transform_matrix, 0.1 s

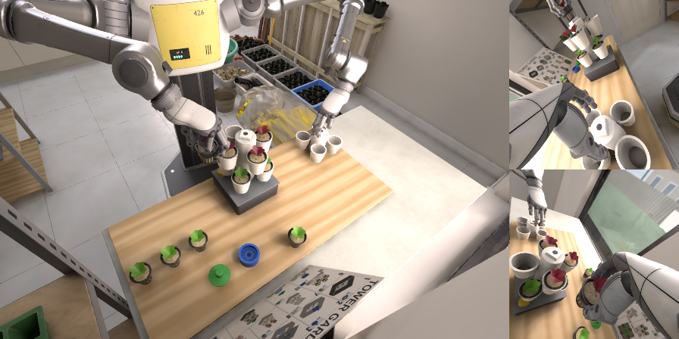R 623 -83 321, 1 0 -100, 57 82 0, 39, tips 14 21 134, 26 76 135, 7 76 135, -11 46 60. L 469 391 128, 0 0 -100, -53 85 0, 75, tips 11 -5 134, 26 -96 135, 7 -97 136, -11 -43 71. Camera 1094 -166 795, -59 27 -76, 38 92 3
right matrix: -0.819 0.573 0.007 0.623 0.574 0.819 0.001 -0.083 -0.005 0.004 -1.000 0.321; gripper: 0.039; thumb: 0.014 0.021 0.134; index: 0.026 0.076 0.135; middle: 0.007 0.076 0.135; ring: -0.011 0.046 0.060
left matrix: -0.845 -0.535 -0.004 0.469 -0.535 0.845 0.001 0.391 0.003 0.003 -1.000 0.128; gripper: 0.075; thumb: 0.011 -0.005 0.134; index: 0.026 -0.096 0.135; middle: 0.007 -0.097 0.136; ring: -0.011 -0.043 0.071

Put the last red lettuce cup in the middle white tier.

right matrix: -0.903 0.430 -0.002 0.584 0.430 0.903 0.001 -0.047 0.002 -0.001 -1.000 0.332; gripper: 0.024; thumb: 0.014 0.033 0.132; index: 0.025 0.070 0.134; middle: 0.007 0.070 0.133; ring: -0.011 0.046 0.061
left matrix: -0.845 -0.535 -0.004 0.469 -0.535 0.845 0.002 0.391 0.002 0.003 -1.000 0.128; thumb: 0.011 -0.006 0.134
